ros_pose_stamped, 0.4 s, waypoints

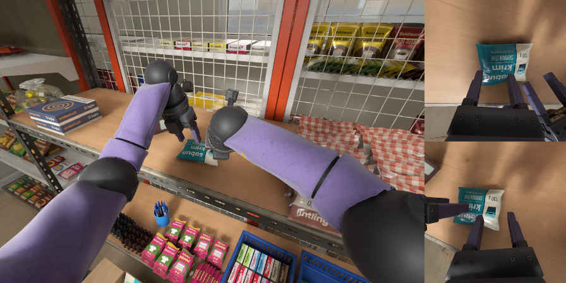R 496 189 50, 61 35 -71, 41 -91 -10, 40. L 498 276 52, 28 -12 -95, 4 -99 14, 41. Camera 137 40 322, 76 35 -55, 42 -91 0
right_pose: {position: {x: 0.4955, y: 0.1892, z: 0.0504}, orientation: {x: -0.908, y: -0.175, z: -0.358, w: 0.126}}
right_gripper: {position: 0.0400}
left_pose: {position: {x: 0.4975, y: 0.2764, z: 0.0519}, orientation: {x: 0.987, y: 0.031, z: 0.142, w: 0.066}}
left_gripper: {position: 0.0410}

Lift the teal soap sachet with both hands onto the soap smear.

right_pose: {position: {x: 0.5074, y: 0.2012, z: 0.0503}, orientation: {x: -0.871, y: -0.144, z: -0.449, w: 0.137}}
left_pose: {position: {x: 0.5013, y: 0.2885, z: 0.0510}, orientation: {x: 0.984, y: 0.091, z: 0.142, w: 0.055}}
